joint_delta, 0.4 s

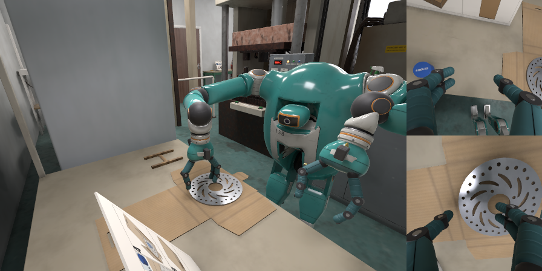R joints 87 40 -63 78 -100 94 67, 550 -114 54, 1 -1 -100, -97 22 -2, 77, tips 0 -48 146, 12 46 147, -12 46 147. L joints 59 69 -34 124 -116 83 -31, 500 224 129, 50 -14 -85, -7 -99 12, 71, tips 0 44 145, 12 -44 147, -12 -44 147. Torso joints 466. Base. Camera 932 314 447, -63 -68 -37, -72 69 -3

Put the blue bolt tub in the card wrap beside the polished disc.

R533510516502525536503501t500499500i500501500m500501499 L500500500500500500500501t500500500i500500500m500500500
